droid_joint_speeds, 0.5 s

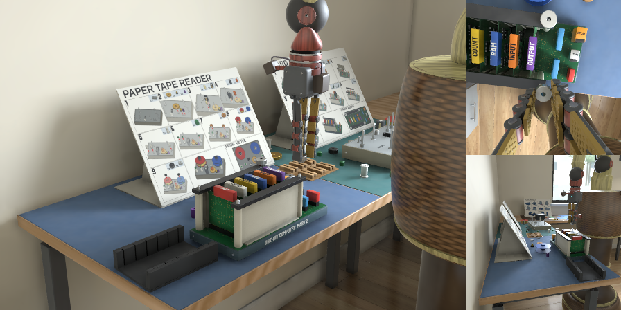R joints -26 8 50 112 -4 9 -154, 352 154 176, 1 -1 -100, 8 -100 1, 23. Torso joints 365. Base. Camera -224 1118 538, 59 -74 -32, -79 -62 -1

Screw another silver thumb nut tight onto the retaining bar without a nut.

[-0.02, 0.06, 0.03, -0.04, 0.08, -0.04, -0.15, 1.00, 0.000, 0.000, 0.000, 0.000]
